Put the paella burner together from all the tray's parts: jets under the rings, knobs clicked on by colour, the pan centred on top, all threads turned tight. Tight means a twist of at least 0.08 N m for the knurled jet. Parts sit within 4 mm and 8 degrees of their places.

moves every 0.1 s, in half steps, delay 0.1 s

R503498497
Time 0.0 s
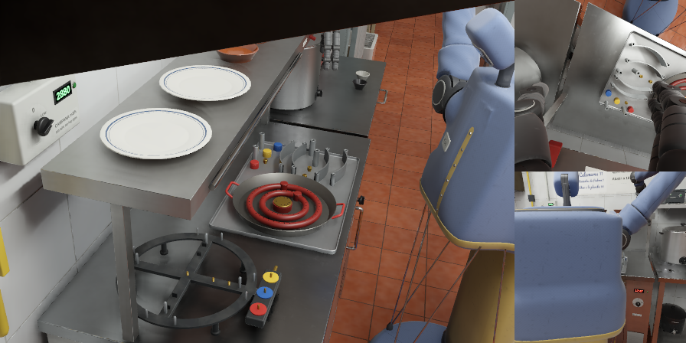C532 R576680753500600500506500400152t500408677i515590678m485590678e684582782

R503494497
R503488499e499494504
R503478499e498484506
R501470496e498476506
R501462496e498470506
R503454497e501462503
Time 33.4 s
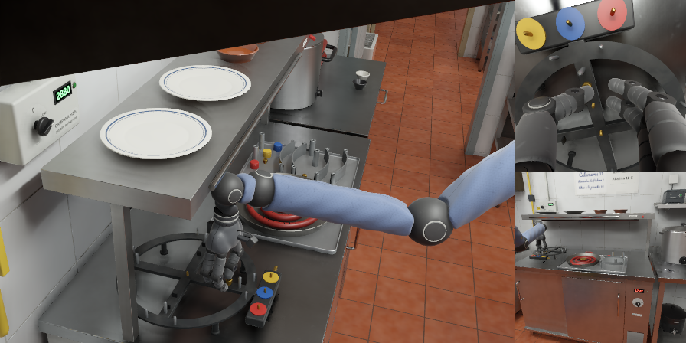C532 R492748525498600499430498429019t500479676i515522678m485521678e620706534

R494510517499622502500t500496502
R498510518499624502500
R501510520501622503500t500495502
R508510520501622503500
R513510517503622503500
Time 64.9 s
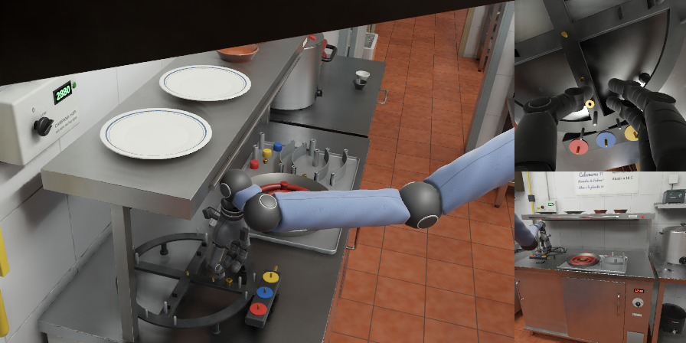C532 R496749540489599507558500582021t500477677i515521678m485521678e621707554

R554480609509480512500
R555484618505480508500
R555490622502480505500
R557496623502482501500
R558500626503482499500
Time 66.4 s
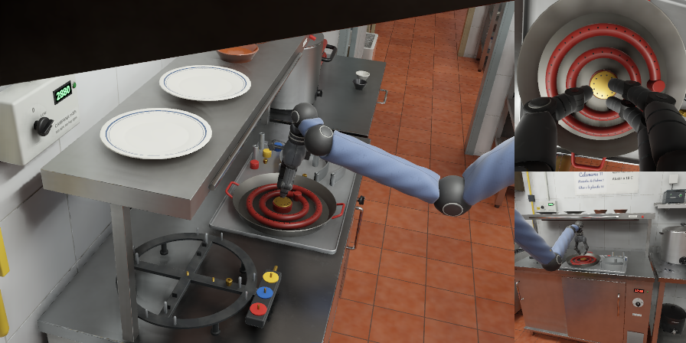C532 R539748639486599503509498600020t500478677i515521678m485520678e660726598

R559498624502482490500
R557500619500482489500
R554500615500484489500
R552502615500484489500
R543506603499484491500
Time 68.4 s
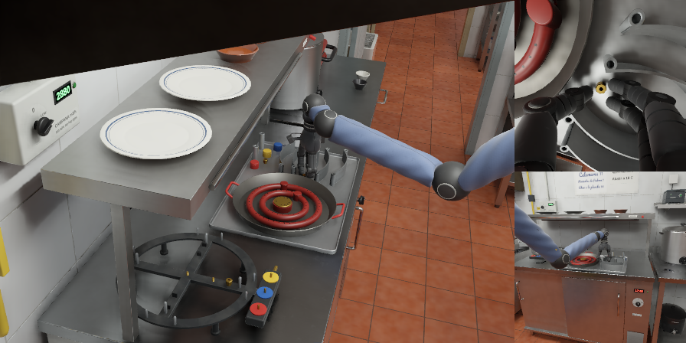C532 R560765685500600500484500599020t500478677i515521678m485520678e661722609

hold
Rt500505500i500496500m500497500
Rt500506500i500495500m500496500
Rm500496500
Rt500506500i500495500m500496500
Rt500506500i500495500m500496500
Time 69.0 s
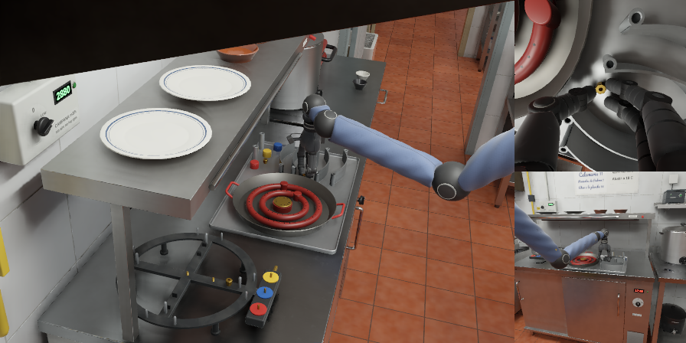C532 R560765685500600500484500599011t500483677i515517678m485516678e661722609

Rt500500499i500500499m500496501
Rt500499499i500500499m500496500
Rm500495500
Rm500494500
Rt500502500m500499500
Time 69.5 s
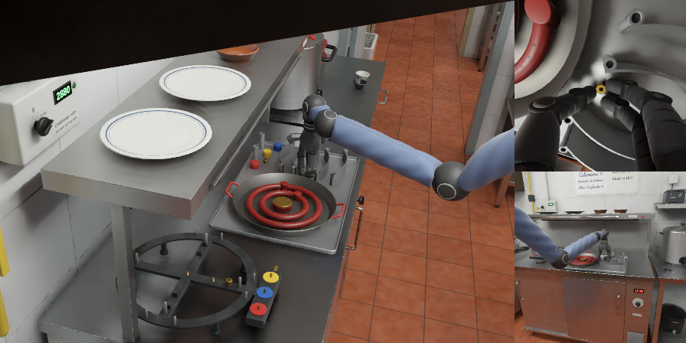C532 R560765685500600500484500599008t500483677i515517678m485510678e661722609

Rt500505499i500497499m500499499
hold
R503490497i500496499m500498499
R503466491502504501500i500495499
R502442482505508504500
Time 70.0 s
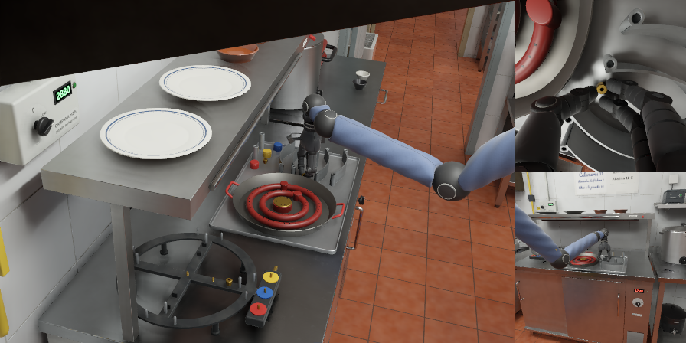C532 R560764685500600500485500599005t500485676i515517678m485508677e662722609

R495434460505506504500t500503499
R485444435503502503500e503500503
R468458412502498501500
R456472399500496500500
R449482388497494497500
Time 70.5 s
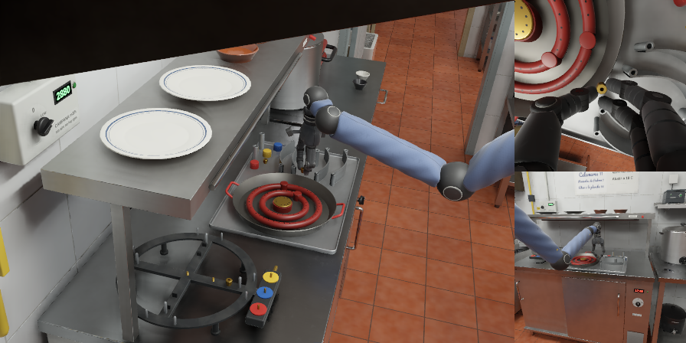C532 R554750666497600504487496599004t500485677i515517678m485507677e664723610

R448486387494494493500e455500454
R445490384493494495500e449504437
R443492383496494501500e452506433
R443498383499494504500
R442500385500494506500
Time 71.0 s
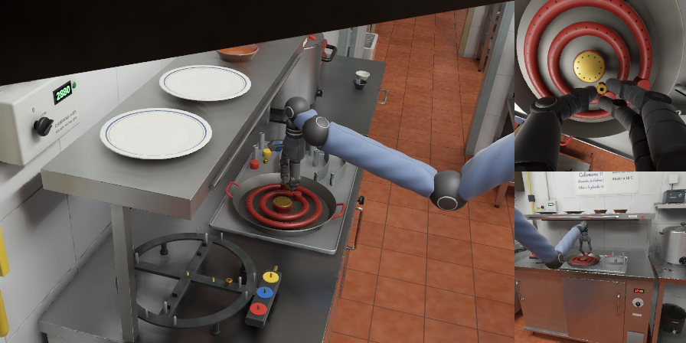C532 R540749639500600501482499598004t500485677i515517678m485507677e657724599

R442500385502494507500
R444496386502496505500
R445496384501496503500
R445494384501496504500
R445496384502496505500
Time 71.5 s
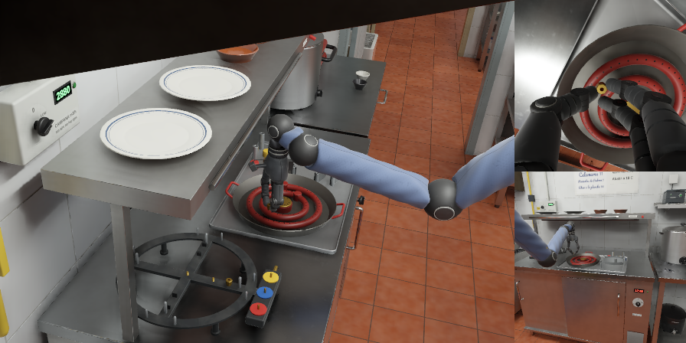C532 R523749606496600503477496597004t500485677i515517678m485507677e647724584

R445494384504496508500
R445492382503496510500
R445488384502496511500
R443488381503496514500
R443488381503498516500
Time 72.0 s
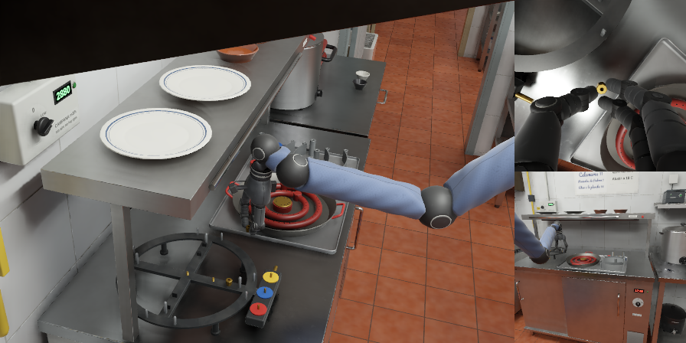C532 R507748575488599507474490596004t500485677i515517678m485507677e638721570

R442486379499498519500
R444484379497498520500
R447484378496498518500
R451488384497500514500
R459502398497498501500
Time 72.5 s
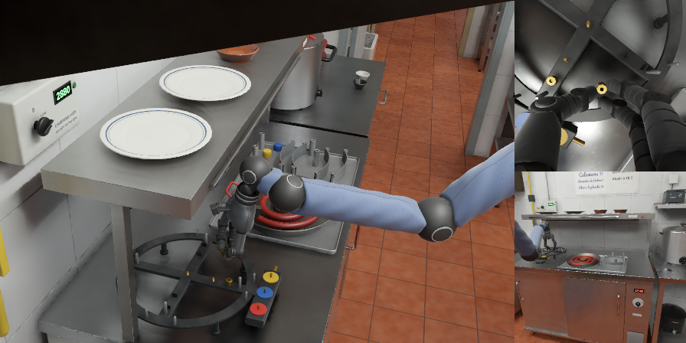C532 R492745543474597505475488596004t500485677i515517678m485507677e631718551

R470516419499496485500
R482514457495492466500i500494498
R493504489490490458500
R501494504491494471500
hold
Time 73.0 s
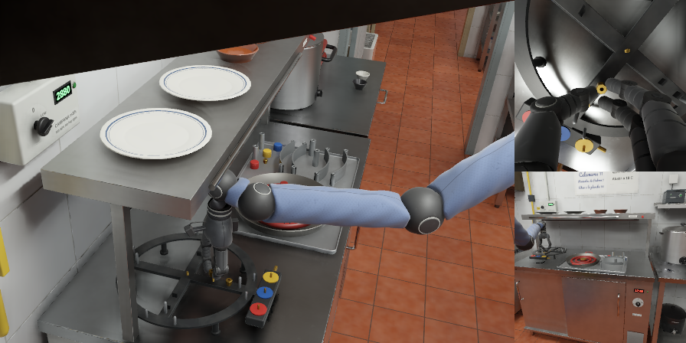C532 R487748533498600501468499595004t500485677i515517678m485507677e618704542

hold
R504492499500500500500
hold
hold
hold
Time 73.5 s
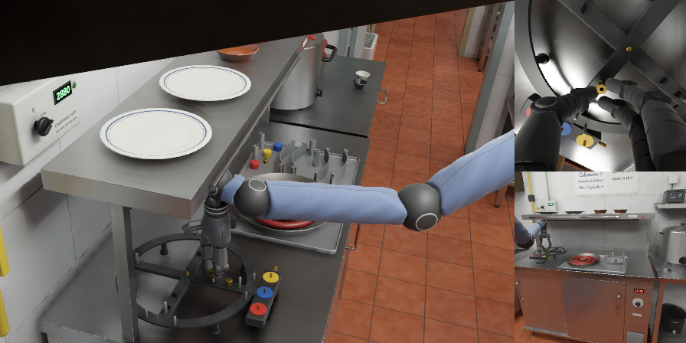C532 R487748532500600500467500595004t500485677i515517678m485507677e615701541

hold
R504500499
R505504498503500499500
R505506498
R503506497502500501500
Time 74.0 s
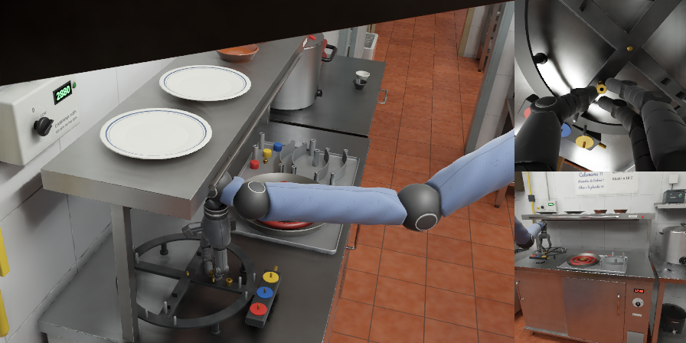C532 R488749532501600501467499595004t500485677i515517678m485507677e615701541

R505512498
R505512498
R503506499
hold
hold
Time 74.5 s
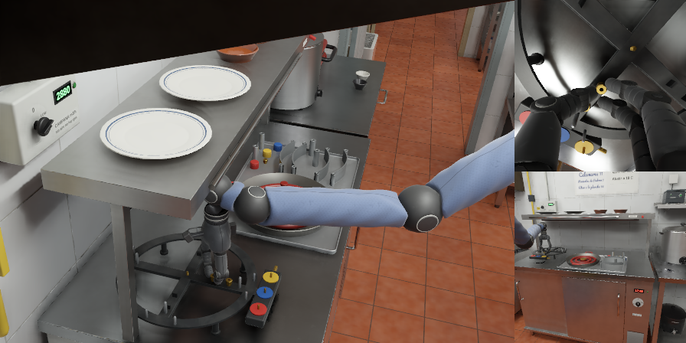C532 R488752532500600501467499595004t500485677i515516678m485507677e616702541

Rt500502499i500496499
Rt500501500i500499500
Rt500499500i500501500m500501500
Rt500498500i500502500m500503500
Rt500496500i500503500m500504500
Rt500495500i500505500m500505500
Rt500494500i500506500m500510501
Rt500496500i500502500m500510501
hold
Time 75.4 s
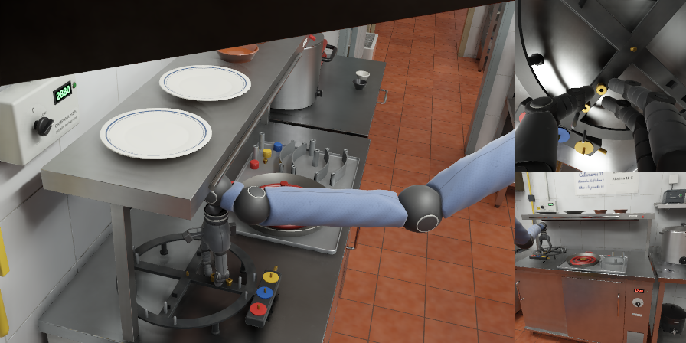C532 R488752532500600501467499595019t500478677i515523678m485517678e616702541

Ri500498500
R503494499
R503480499m500501500
R501466503501500498500
R486470520500500489500
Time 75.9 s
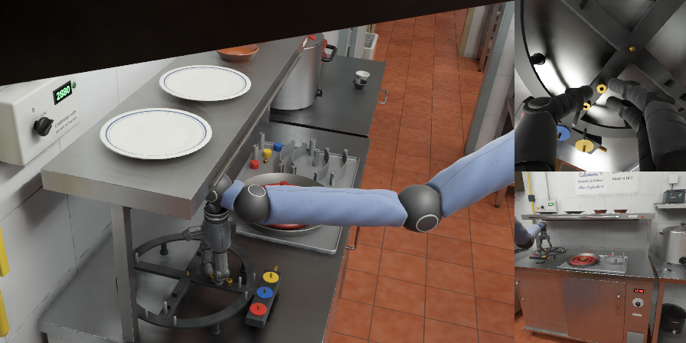C532 R488749532501600501467499595021t500477677i515521678m485521678e615701542

R472486535499492480500
R470496523495452483500
R479498499489410494500
R489498483487388500500
R493496478487384502500
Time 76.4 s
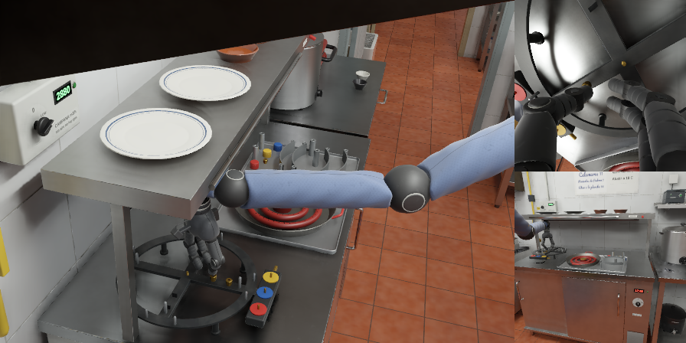C532 R481748536511599501424508564021t500478677i515521678m485521678e606687541

R496496477485382501500
R497496478485382501500
R502498477485384499500
R508498477485386499500
R514494480485386499500
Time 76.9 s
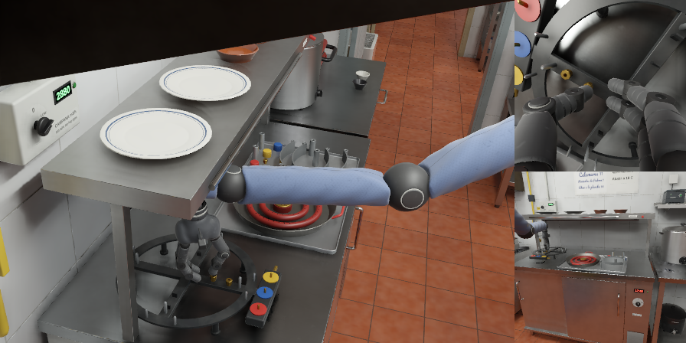C532 R480749530511599501408510462021t500478677i515521678m485521678e604685539

R518494481485384499500
R521494484485382499500
R524492487485382499500
R525492490485384499500
R524492494486394497500
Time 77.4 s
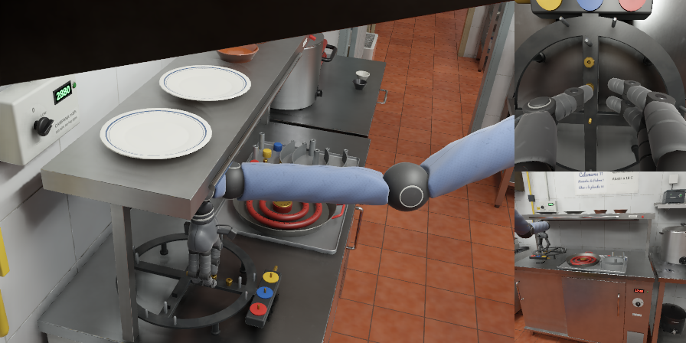C532 R484748527509600501480503402021t500477677i515521678m485521678e604685539

R516494497491432497500
R510496497496474499500
hold
hold
R506504496
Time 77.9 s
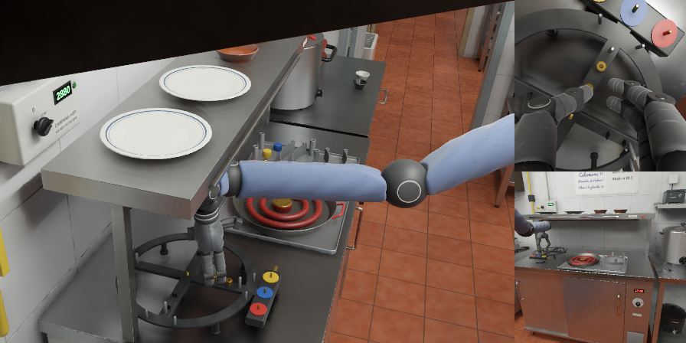C532 R486748527510600501521499402021t500477677i515521678m485521678e603682539

R504512495501508498500
R498514495504544499500
R491514497508584501500
R487514500511606500500
R488514504511612500500
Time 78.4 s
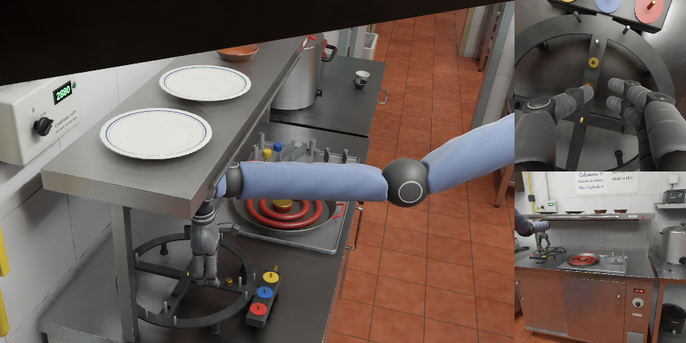C532 R484748527510599501481503402020t500478676i515521678m485521678e603682540

R490514509512614502500
R493512512512612502500
R496512516512612502500
R498510516511612504500t500498502
R502510518513612505500t500497502
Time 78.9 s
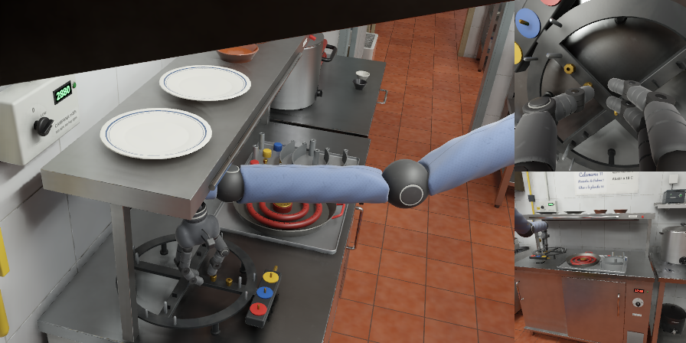C532 R480749530512599501407511464019t500480675i515521678m485521678e603683540

R506510517514612503500
R511510517514612503500t500496502
R515508518514612503500
R517508517514612503500
R520508514516612502500t500495503
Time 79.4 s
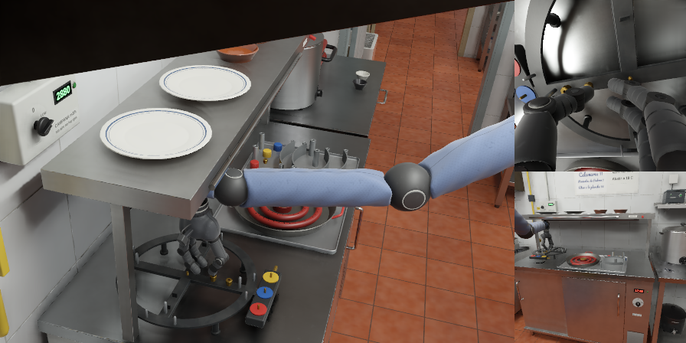C532 R481749536511599499427509568019t500479676i515521678m485521678e605686540

R524508509516612502500
R526508505516612502500
R527510501517610500500
R524508498515604499500t500494502
R518502498511568498500
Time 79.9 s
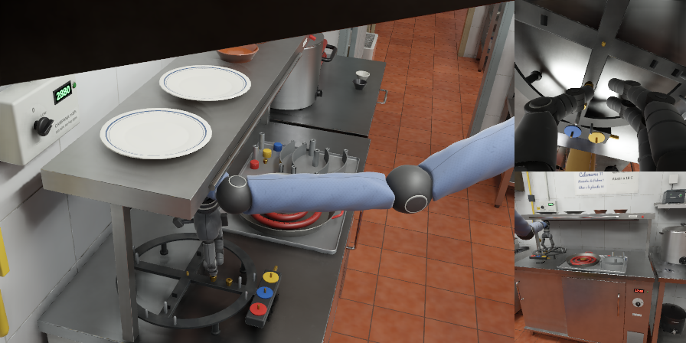C532 R486748537510600499516500599019t500479677i515521678m485521678e606688541

R509496499507520498500
R497496501501462498500t500494502
R489498502494416500500
R484498498489394500500
R484500492487388500500
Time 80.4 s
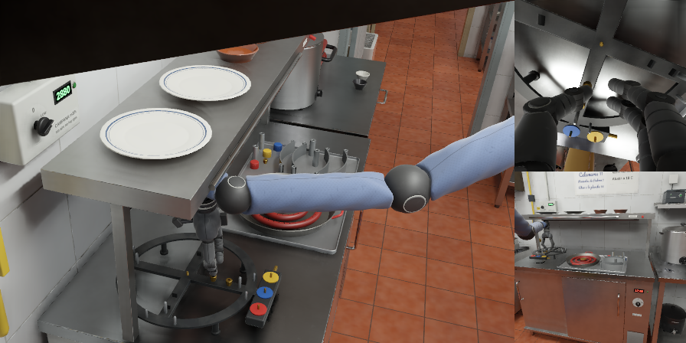C532 R484748538511599501478502598023t500476678i515521678m485521678e606688541

R486500486487388500500t500497501
R489498483487390502500
R492498482487390502500t500500499
R494496483487392502500t500503499
R497496480487392502500t500504499
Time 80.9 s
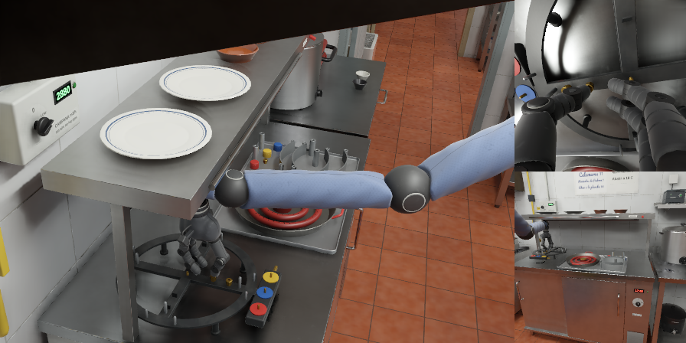C532 R480748534511599501406510532024t500474678i515521678m485521678e605687540

R501496479487392500500t500503499
R506496479485392499500t500502499
R508494479485392499500
R514496480485392499500
R518496481487392500500
